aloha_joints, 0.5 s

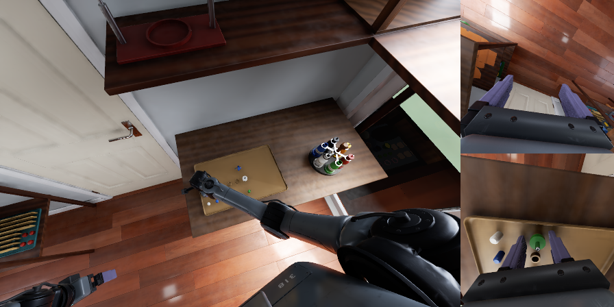R joints 15 -9 -28 56 3 -73 115, 449 -18 18, 0 0 -100, 100 3 0, 46. L joints 11 85 -35 119 -71 -16 119, 301 438 252, 0 0 -100, 0 100 0, 94. Torso joints 772. Base. Head -31 66. Camera 211 -31 942, 35 -22 -91, -52 -85 0
[0.191, 1.478, -0.609, 2.085, -1.245, -0.282, 2.074, 1.00, 0.265, -0.158, -0.481, 0.970, 0.046, -1.278, 2.000, 0.49, 0.772, 0.000, 0.000, 0.000, -0.548, 1.144]

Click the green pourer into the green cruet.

[0.191, 1.478, -0.609, 2.085, -1.245, -0.281, 2.074, 1.00, 0.265, -0.158, -0.481, 0.971, 0.046, -1.278, 2.000, 0.09, 0.772, 0.000, 0.000, 0.000, -0.546, 1.144]
